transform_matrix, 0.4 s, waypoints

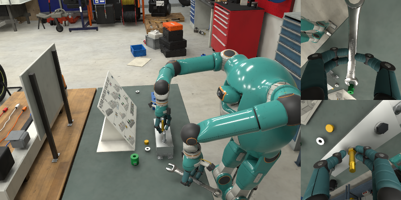R 487 3 81, 0 1 -100, -75 -66 0, 22, tips 0 -20 146, 12 19 147, -12 19 146. L 461 375 103, -11 -9 -99, 79 59 -14, 12, tips 0 17 130, 12 -13 131, -12 -12 131. Base. Camera 732 1007 830, -16 -86 -49, -98 20 -4
right matrix: 0.662 -0.750 -0.002 0.487 -0.750 -0.662 0.006 0.003 -0.006 -0.003 -1.000 0.081; gripper: 0.022; thumb: 0.000 -0.020 0.146; index: 0.012 0.019 0.147; middle: -0.012 0.019 0.146
left matrix: -0.602 0.791 -0.109 0.461 0.799 0.595 -0.093 0.375 -0.009 -0.144 -0.990 0.103; gripper: 0.012; thumb: 0.000 0.017 0.130; index: 0.012 -0.013 0.131; middle: -0.012 -0.012 0.131
base: 0.000 0.000 0.000

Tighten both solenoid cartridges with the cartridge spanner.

right matrix: 0.998 0.055 -0.001 0.485 0.055 -0.998 0.013 0.004 0.000 -0.013 -1.000 0.081; index: 0.012 0.020 0.146; middle: -0.012 0.018 0.146
left matrix: -0.602 0.791 -0.109 0.461 0.799 0.594 -0.094 0.375 -0.009 -0.143 -0.990 0.103; gripper: 0.000; thumb: 0.000 0.004 0.122; index: 0.012 0.002 0.121; middle: -0.012 -0.001 0.125
